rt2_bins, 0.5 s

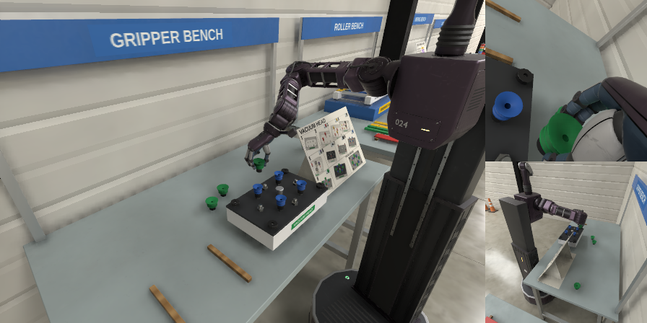R 403 -325 201, 0 -1 -100, 97 -26 0, 26, tips 13 18 104, 20 57 105, 5 56 105, -9 35 47, -18 35 43. Base. Camera 847 323 635, -45 -76 -47, -85 52 -3

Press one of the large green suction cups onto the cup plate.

0 165 187 129 128 128 200 219 128 128 128 128 128 128 128 128 128 128 128 128 128 128 128 128 128 128
